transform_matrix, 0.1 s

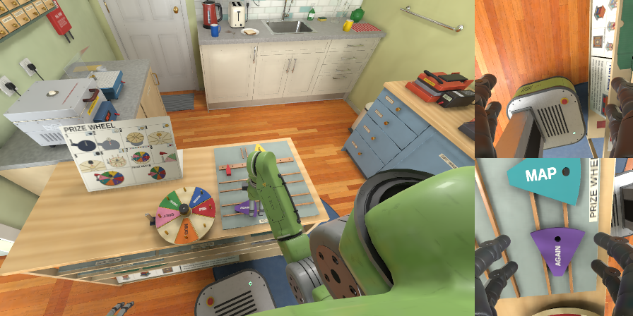R 377 -176 924, 1 1 -100, -96 28 0, 96, tips 18 -58 147, 18 54 147, -18 55 147, -18 -55 147. L 163 427 687, 0 0 -100, 95 -30 0, 126, tips 18 74 147, 18 -74 147, -18 -74 147, -18 74 147. Base. Head -20 52. Camera 102 9 1612, 58 -23 -79, -34 -94 2
right matrix: -0.280 -0.960 0.006 0.377 -0.960 0.280 0.005 -0.176 -0.007 -0.004 -1.000 0.924; gripper: 0.096; thumb: 0.018 -0.058 0.147; index: 0.018 0.054 0.147; middle: -0.018 0.055 0.147; ring: -0.018 -0.055 0.147
left matrix: 0.305 0.952 0.005 0.163 0.952 -0.305 0.001 0.427 0.002 0.004 -1.000 0.687; gripper: 0.126; thumb: 0.018 0.074 0.147; index: 0.018 -0.074 0.147; middle: -0.018 -0.074 0.147; ring: -0.018 0.074 0.147
base: 0.000 0.000 0.000
head: -0.348 0.910

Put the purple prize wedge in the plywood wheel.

right matrix: -0.280 -0.960 0.006 0.377 -0.960 0.280 0.006 -0.177 -0.007 -0.004 -1.000 0.909; thumb: 0.018 -0.057 0.147; index: 0.018 0.055 0.147
left matrix: 0.305 0.952 0.004 0.163 0.952 -0.305 0.001 0.427 0.003 0.003 -1.000 0.687
